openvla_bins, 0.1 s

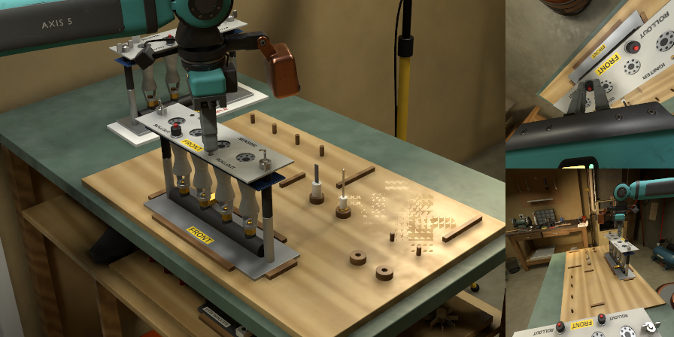R -65 -45 1209, 5 87 48, -17 -47 87, 15. Camera 1608, -5 -87 -48

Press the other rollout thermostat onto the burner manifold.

128 130 129 128 128 128 1
